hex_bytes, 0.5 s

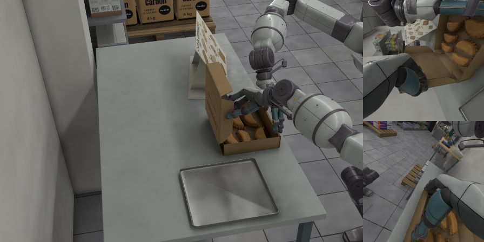R 322 1123 1500, 0 100 3, 17 3 -98, 119, tips 21 -19 149, 31 132 152, 6 133 153. L 132 991 1368, -83 55 -11, 15 3 -99, 0, tips 22 -49 153, 30 -67 154, 6 -68 155. Base. Camera 1195, -3 60 80, 100 5 0

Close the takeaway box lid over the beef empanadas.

7C978A5AA8068208260007FD7D77F38038297F57F78337E88067FE806800800800FF381776E7BC7FA8577DE7FE82F7E3800800800
